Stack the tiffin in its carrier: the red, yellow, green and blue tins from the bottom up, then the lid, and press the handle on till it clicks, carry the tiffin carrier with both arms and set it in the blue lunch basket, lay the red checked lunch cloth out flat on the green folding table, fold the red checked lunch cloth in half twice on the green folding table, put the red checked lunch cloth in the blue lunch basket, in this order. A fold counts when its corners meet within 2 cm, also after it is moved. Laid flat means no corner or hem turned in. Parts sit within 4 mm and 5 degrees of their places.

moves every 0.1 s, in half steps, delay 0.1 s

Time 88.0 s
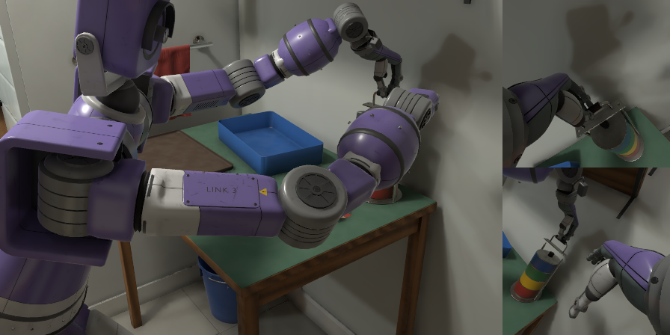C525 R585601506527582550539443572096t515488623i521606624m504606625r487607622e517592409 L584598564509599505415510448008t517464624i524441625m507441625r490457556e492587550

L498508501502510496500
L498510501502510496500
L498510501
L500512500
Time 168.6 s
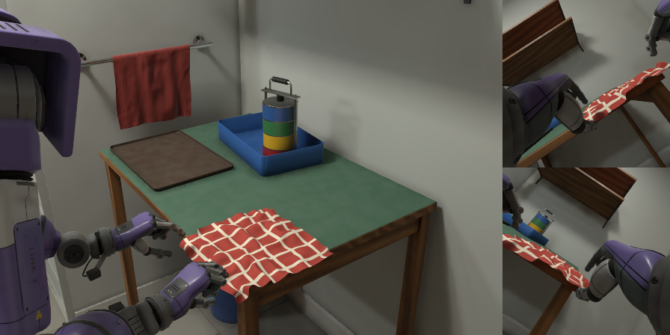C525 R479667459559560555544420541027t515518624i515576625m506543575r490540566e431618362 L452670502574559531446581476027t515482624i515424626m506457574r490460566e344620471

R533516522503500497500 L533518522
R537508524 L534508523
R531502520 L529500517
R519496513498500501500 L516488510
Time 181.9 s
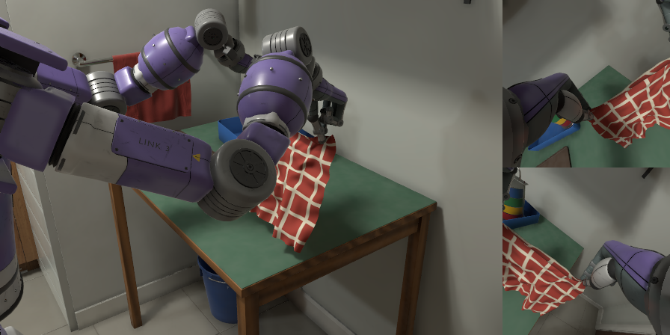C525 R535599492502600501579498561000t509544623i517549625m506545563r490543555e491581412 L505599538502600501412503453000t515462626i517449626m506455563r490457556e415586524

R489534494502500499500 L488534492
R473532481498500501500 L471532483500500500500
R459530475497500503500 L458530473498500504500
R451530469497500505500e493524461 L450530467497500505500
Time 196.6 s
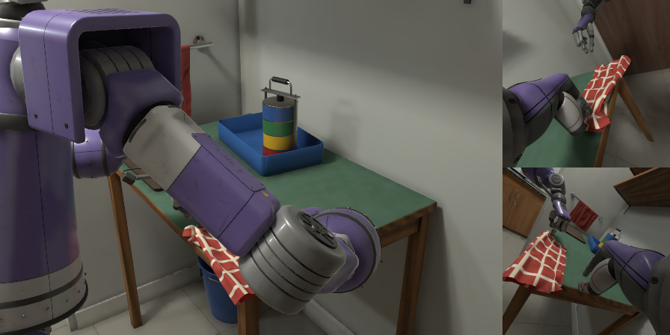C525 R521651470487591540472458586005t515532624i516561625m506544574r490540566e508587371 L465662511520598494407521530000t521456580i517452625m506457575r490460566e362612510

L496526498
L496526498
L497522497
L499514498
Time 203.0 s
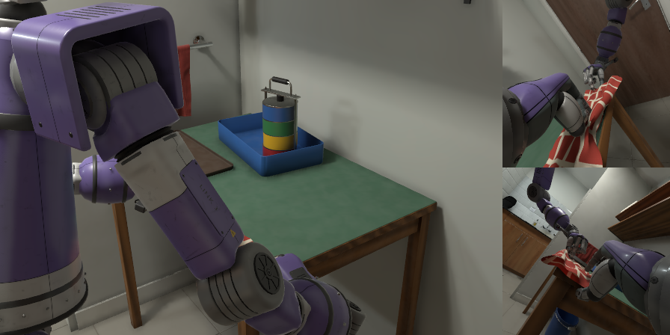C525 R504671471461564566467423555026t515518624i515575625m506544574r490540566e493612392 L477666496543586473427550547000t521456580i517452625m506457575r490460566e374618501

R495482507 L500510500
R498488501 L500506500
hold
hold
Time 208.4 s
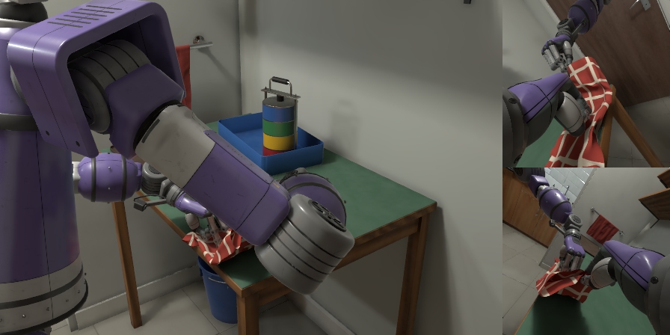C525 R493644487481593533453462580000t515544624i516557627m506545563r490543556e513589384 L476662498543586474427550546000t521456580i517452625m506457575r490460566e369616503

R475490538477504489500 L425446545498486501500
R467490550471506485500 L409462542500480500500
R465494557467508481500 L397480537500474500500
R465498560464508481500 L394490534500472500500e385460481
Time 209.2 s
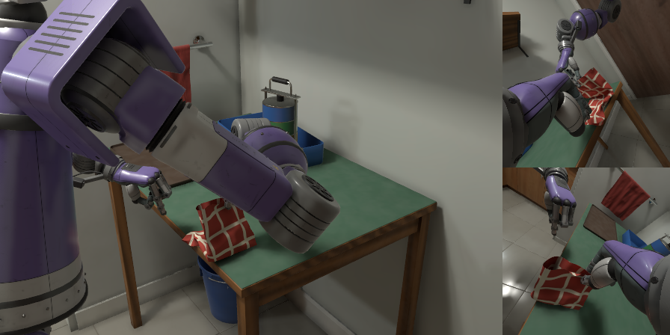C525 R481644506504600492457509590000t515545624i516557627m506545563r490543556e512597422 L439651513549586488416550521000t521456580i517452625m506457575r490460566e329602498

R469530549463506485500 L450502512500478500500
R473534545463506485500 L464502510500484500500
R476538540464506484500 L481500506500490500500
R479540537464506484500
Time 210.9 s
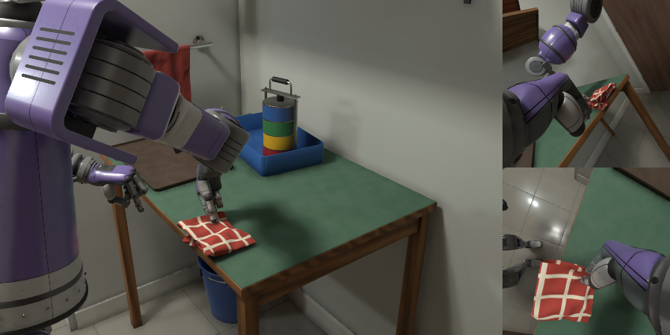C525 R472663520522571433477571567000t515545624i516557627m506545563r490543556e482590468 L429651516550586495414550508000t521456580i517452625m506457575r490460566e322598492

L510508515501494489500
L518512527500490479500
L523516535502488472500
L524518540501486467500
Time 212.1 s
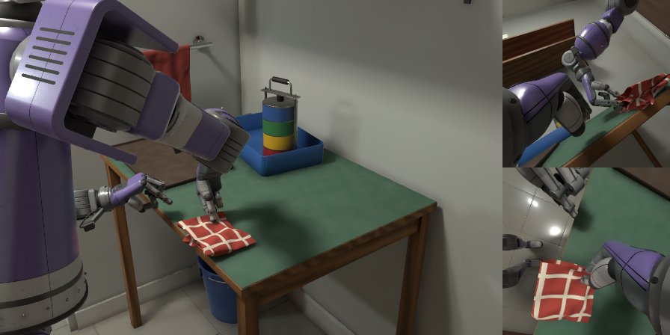C525 R472663520522571433477571567000t515545624i516557627m506545563r490543556e482590468 L443659536587547515454588492000t521456580i517452625m506457575r490460566e359623475

hold
hold
hold
R509502498
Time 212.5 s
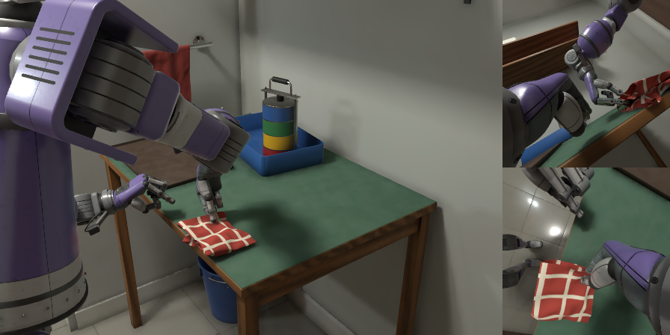C525 R472663520522571433477571567000t515545624i516557627m506545563r490543556e482590468 L444659537588545517455589492000t521456580i517452625m506457575r490460566e360623476

R516504497
hold
R504502499
hold
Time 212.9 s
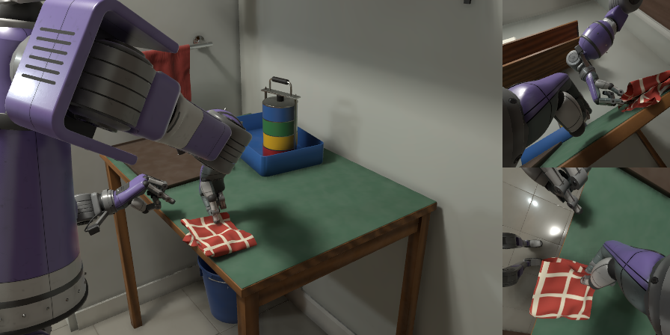C525 R474663520522571433477571567000t515545624i516557627m506545563r490543556e483590467 L444659537587546516455589492000t521456580i517452625m506457575r490460566e360623475

hold
Rt502517493i505475490m500500501r500500501
Rt501506497i502486495m500499505r500498504
Rt500493500i500499498m500499509r500497507
Rt500488501i500504499m500500508r500499506
Rt500488501i500505499m500500502r500499506
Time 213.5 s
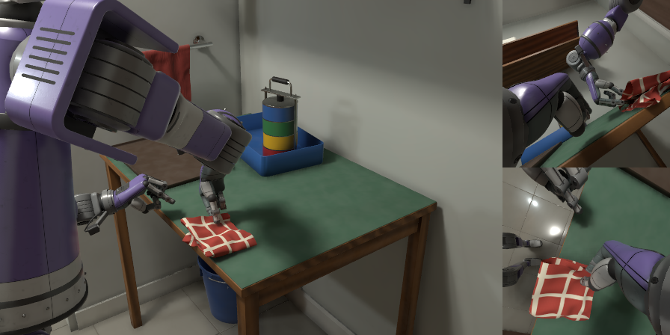C525 R474663520522571433477571567000t515539624i516556625m506544571r490540562e483590467 L444659537587546516455589492000t521456580i517452625m506457575r490460566e360623475

Rm500500502r500500504
Rt500498500m500500502
Rm500500503
Rr500500501
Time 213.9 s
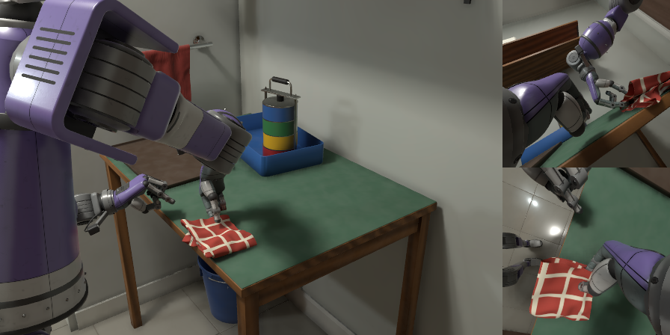C525 R474663520522571433477571567005t515532624i516561626m507544574r490540566e483590467 L444659537587546516455589492000t521456580i517452625m506457575r490460566e360623475

hold
Ri500499500
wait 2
R498498510e496488514
R494496521e484482525
R491494526e473480529
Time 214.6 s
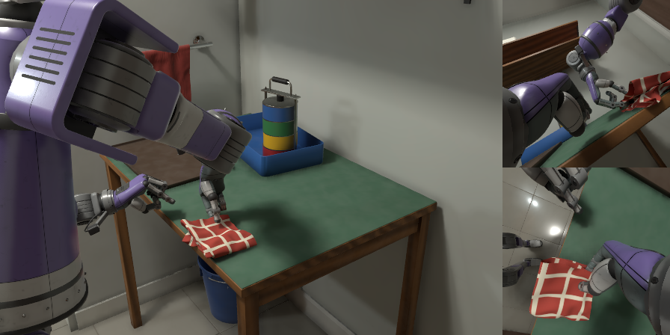C525 R474663521522571433477571567005t515532624i516560626m507544574r490540566e481589470 L444659537587546516455589492000t521456580i517452625m506457575r490460566e360623475

R490494525e469484525
R493488522503502500500
R495482518507504502500
R498466513515506502500
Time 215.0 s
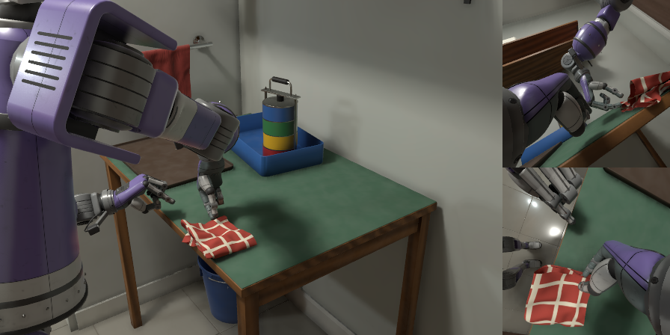C525 R472661526522571433478570568005t515532624i516560626m507544574r490540566e478586473 L444659537587546516455589492000t521456580i517452625m506457575r490460566e360623475

R501450507522510504500
R508440501528512505500
R517440493529514506500
R534444484532516509500
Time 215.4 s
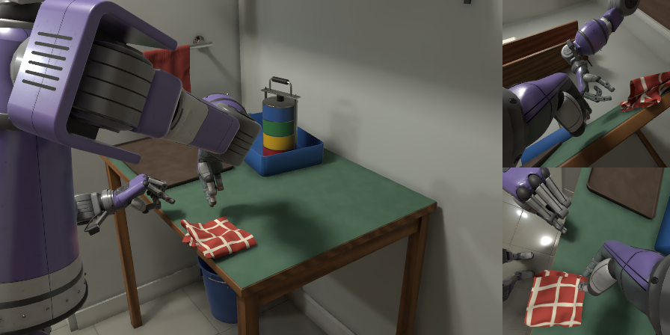C525 R473651528515582445481557580005t515532624i516560626m507544574r490540566e493588463 L444659537587546516455589492000t521456580i517452625m506457575r490460566e360623475

R548448476534516508500
R559454470535516506500e577500409
R557460465534516508500
R555472465531518505500
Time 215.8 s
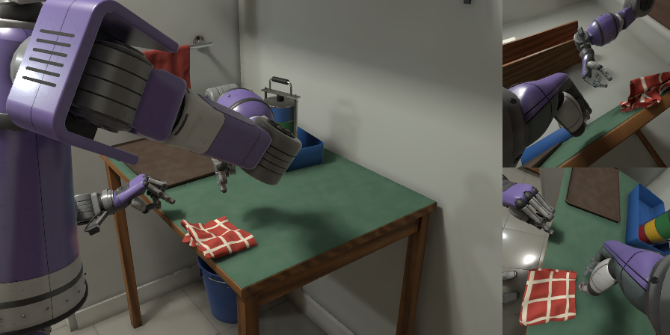C525 R482641524506594466489534593005t515532624i516560626m507544574r490540566e509588445 L444659537588546516455589492000t521456580i517452625m506457575r490460566e360623476

R550488466531520502500
R549498465531522499500 L500500500
R550506464530524498500
R548512463529524496500
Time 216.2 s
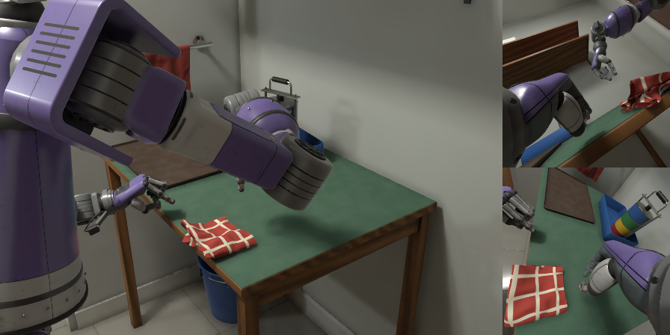C525 R493639517501599487503513599005t515532624i516560626m507544574r490540566e515591426 L444659537588546516455589492000t521456580i517452625m506457575r490460566e360623475

R549514462529524496500
R546512465529522496500
R543512464527522497500
R533510474521516500500
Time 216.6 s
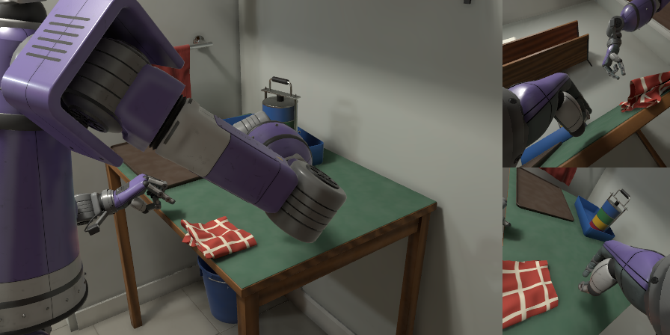C525 R503641511503600508520492598005t515532624i516560626m507544574r490540566e516593408 L444659537587546516455589492000t521456580i517452625m506457575r490460566e360623475

R522506483514510498500
R512504492507506499500
hold
hold
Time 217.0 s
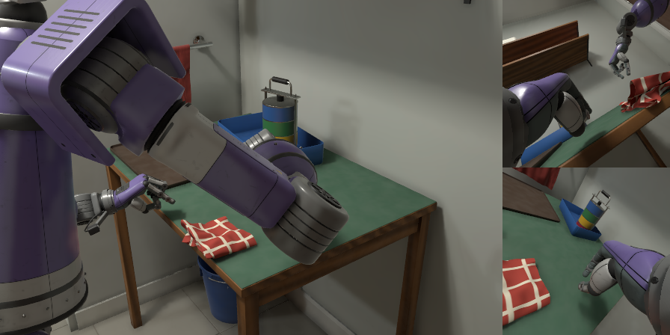C525 R507643508504599517526483595005t515532624i516560626m507544574r490540566e515594403 L444659537587546516455589492000t521456580i517452625m506457575r490460566e360623475

hold
Lt508483510i503489503m500504505r500503506
Lt512482510m500498511r499498512
Lt513497517i503489502m499494513r499496513
Lt517522521i501486501m499492514r499495513
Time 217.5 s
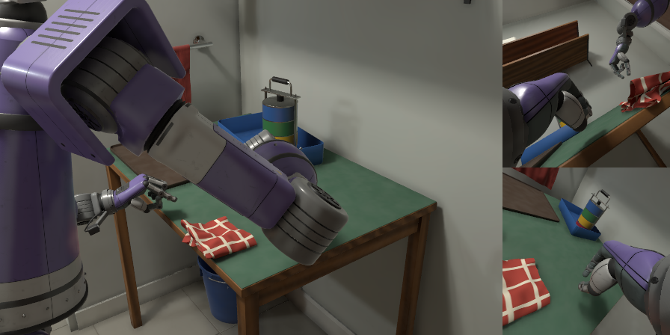C525 R507643508504599517526483595005t515532624i516560626m507544574r490540566e515594403 L444659537587546516455589492000t530445591i519438628m506458583r490460575e360623475

Lt520534519i501489501m499491513r499493513
Lt521530514m500489512r499491512
Lt523531504i501489501m500487512r500489512
Lt523530496i501489500m500486511r500488511
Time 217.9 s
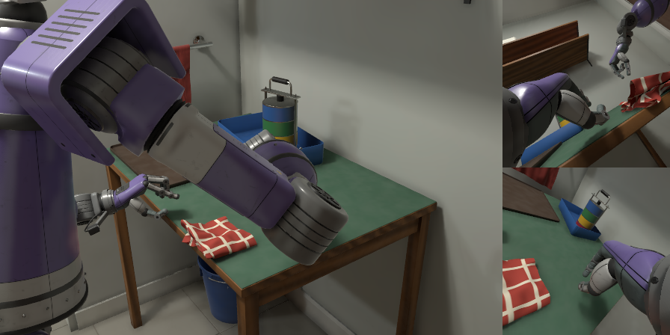C525 R507643508504599517526483595005t515532624i516560626m507544574r490540566e515594403 L444659537587546516455589492023t553477613i520433629m505445599r488451591e360623475

Lt522530491i501489500m500484510r499486510
Lt517527487i501489500m500483508r499485509
Lt511524485i501489500m500481507r499484508
Lt511516483i501489499m500480505r499482506
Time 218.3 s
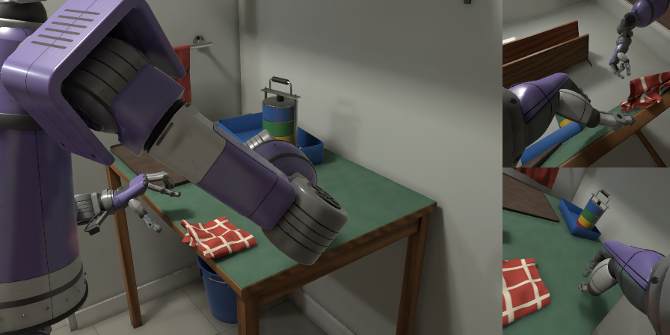C525 R507643508504599517526483595005t515532624i516560626m507544574r490540566e515594403 L444659537587546516455589492075t579514603i521422629m505425612r488434604e360623475

L502500499t513507483i501489498m500479503r499481504
L505500493497498505500t515499483i501487498m500479501r499480503
L510500484495492510500t516495483i501483496m500478498r499480500e479498476
L515500471492486518500t515494481i501483495m500481498r499480499e470496460
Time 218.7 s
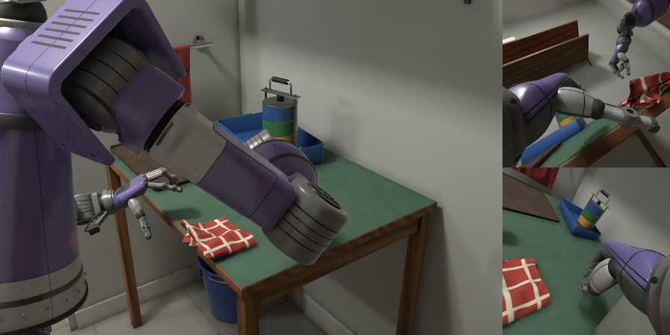C525 R507643508504599517526483595005t515532624i516560626m507544574r490540566e515594403 L445659536586548517453588490096t596522582i523406627m505399617r486410610e358623473

L519502464490484525500t513494481i501490496m500485498r499484499e468494451
L524500460488482529500t512494477i501490496m500490499r499489500e466490453
L524502458490480531500t511492476i501490496m500491500r499491500e462488466
L525498459490478531500t509491476i501490496m500492500r499492500e454482496
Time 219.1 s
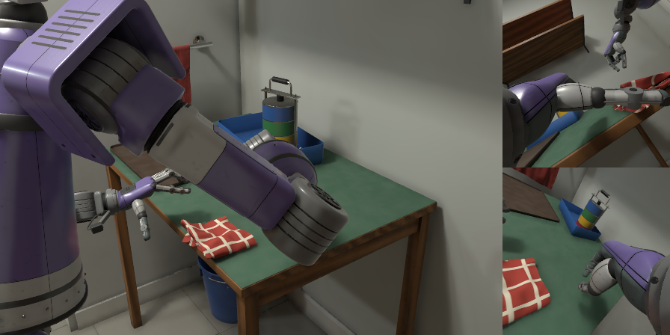C525 R507643508504599517526483595005t515532624i516560626m507544574r490540566e515594403 L449660529574564522440577478096t614511559i523396625m505379614r485390610e351621465

L527498461490478528500t506491476i501490495m500493500r500492500e441476552
L526494463490480525500i501490495m500492499r500493500e442468615
L521502466490482525500i500490495m500492498r500493499e464466638
L516502470490480525500t500500497i500490495m500492498r499493499
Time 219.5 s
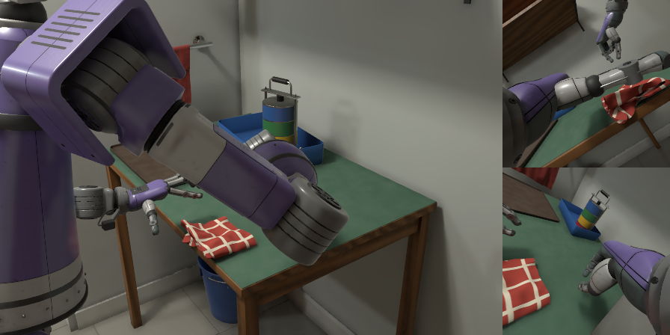C525 R507643508504599516526483595005t515532624i516560626m507544574r490540566e515594403 L453660521557578526431562463096t622499533i524387621m505369614r485380609e341615483

L516510467488480529500i501491494m500493497r499493498
L519516464485484532500i501491494m500493497r499493498
L521516466481490533500i501491494m500493497r500493498
L520518469478492533500i501491494m500494497r500493497
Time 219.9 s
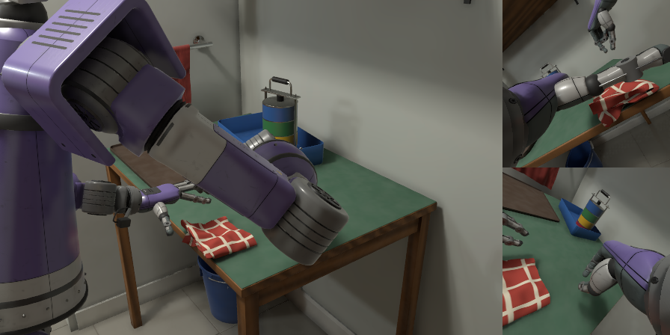C525 R507643508504599517526483595005t515532624i516560626m507544574r490540566e515594403 L456663514536590524426544449096t622499531i525377616m505359610r484371607e348615493

L519520473480494531500i501492493m500494496r500493497
L516520475483494526500i501492493m500494495r499493496
L511518482486496520500i501492493m500494496r499494495
L506520489491498514500i501492492m500495496r499493494
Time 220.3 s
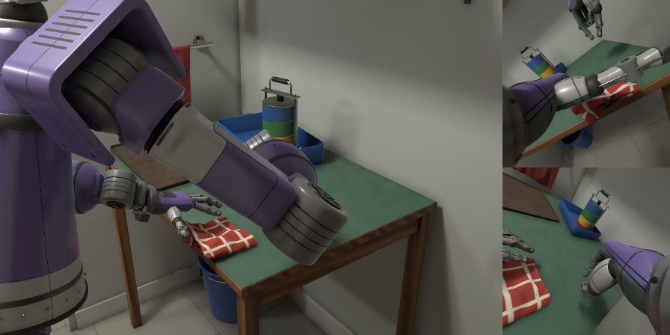C525 R507643508504599517526483595005t515532624i516560626m507544574r490540566e515594403 L459667508516598512422520441096t622499531i526368609m505351605r483361603e358618495

L503524497i501492492
L502530499i501493492
L500532500i501493492
L500530500i500494493
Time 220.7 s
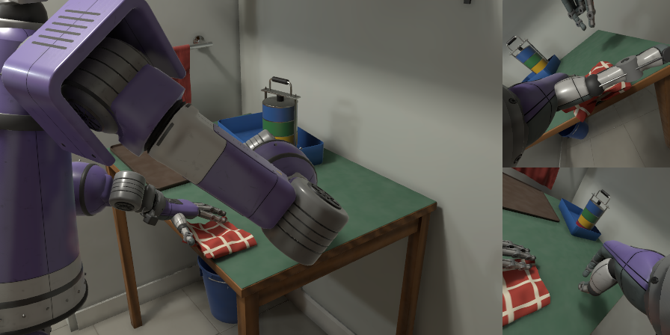C525 R507643508504599517526483595005t515532624i516560626m507544574r490540566e515594403 L460672507512599510421515440096t622499531i527360602m505347602r482355597e360619495

L500530500i500495494
L501524502502500496500
L501518502506500492500i500499498
L501516502508500488500
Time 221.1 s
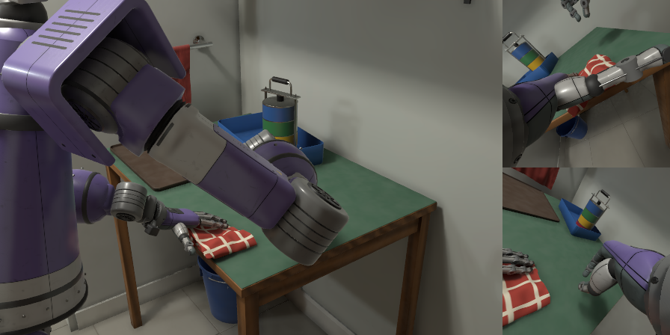C525 R507643508504599517526483595005t515532624i516560626m507544574r490540566e515594403 L460678507514599510422517440096t622499531i527356597m505347602r482355597e360619493

L503518503511500485500
L503518503512500484500i501497496
L504516502509500486500
L503510500506500492500
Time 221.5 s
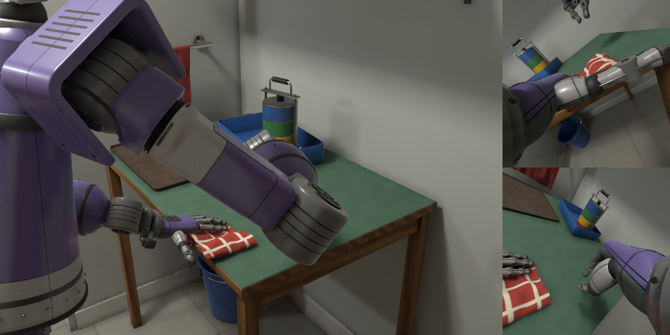C525 R507643508504599517526483595005t515532624i516560626m507544574r490540566e515594403 L461681508523596518424529442096t622499531i527358599m505347602r482355597e358620488

Li500498497
L500494500
L498480501
L498472501502500499500
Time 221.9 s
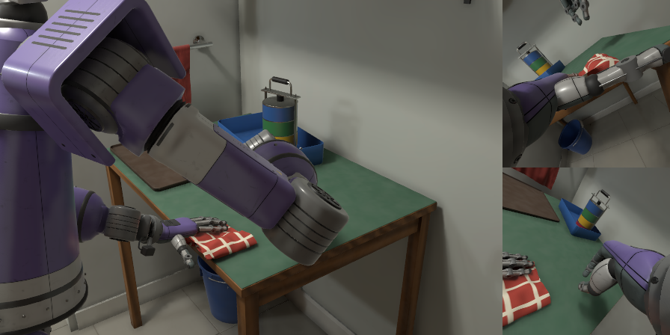C525 R507643508504599517526483595005t515532624i516560626m507544574r490540566e515594403 L461681508526595520425532443096t622499531i527358599m505347602r482355597e358620487

L497470505505502493500
L492468509509504486500
L485462516514506480500
L479462521517510474500e453488483
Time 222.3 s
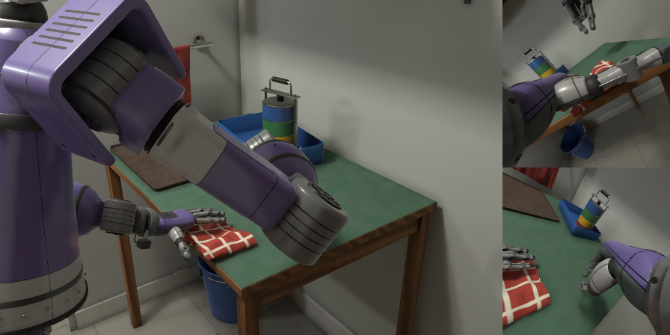C525 R507643508504599517526483595005t515532624i516560626m507544574r490540566e515594403 L460674510532592524426540446096t622499531i527358599m505347602r482355597e353619487

L476468524517514471500
L474476525515516471500
L471486525512516474500
L470492524510518478500
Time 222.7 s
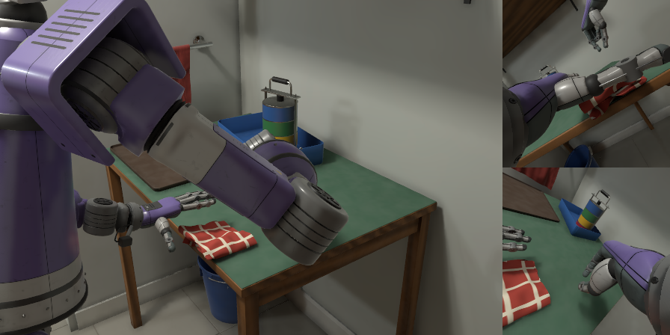C525 R507643508504599517526483595005t515532624i516560626m507544574r490540566e515594403 L456667515552580529432560458096t622499531i527358599m505347602r482355597e344616483

L470492524510518478500
L470486529510520472500
L467484532510522469500
L465484530510522469500
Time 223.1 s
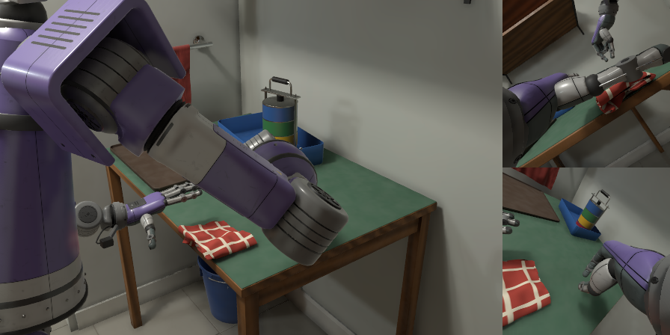C525 R507643508504599517526483595005t515532624i516560626m507544574r490540566e515594403 L450665520569568527438574472096t622499531i527358599m505347602r482355597e340609499

L467486529512522471500
L470488526510520475500
L477490520507516481500
L486494512504510486500
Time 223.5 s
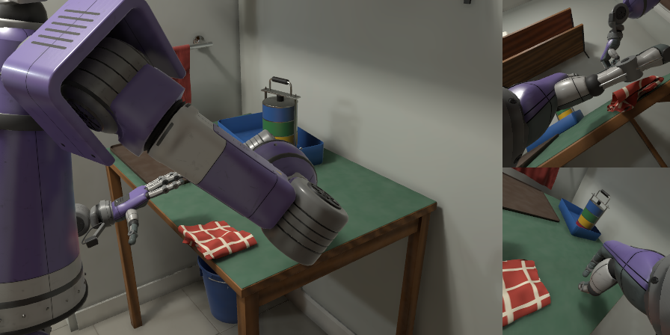C525 R507643508504599517526483595005t515532624i516560626m507544574r490540566e515594403 L444661526583551521451586487096t622499531i527358599m505347602r482355597e342605508

L494496505
L500498503
hold
hold
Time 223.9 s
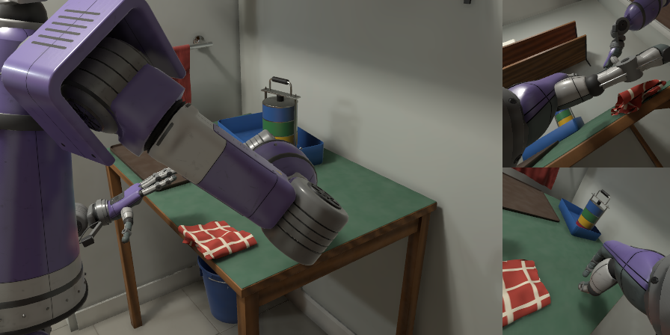C525 R507643508504599517526483595005t515532624i516560626m507544574r490540566e515594403 L443660527586547519454588490096t622499531i527358599m505347602r482355597e343605509

Lt500501501
Lt496507519i498503503m499510509r500502503
Lt479516549i493515514m499549524r501523516
Lt453519569i490528521m500593506r504575518
Lt425511567i492530518m502594466r507599482
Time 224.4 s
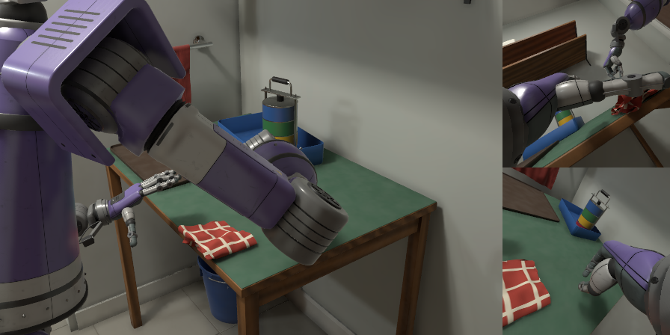C525 R507643508504599517526483595005t515532624i516560626m507544574r490540566e515594403 L443660527586547519454588489096t611511565i522368609m504377622r483369610e343605509

Lt418498545i495522511m502559453r506575454
Lr504532455
hold
Lt487497501m500500494r500501493
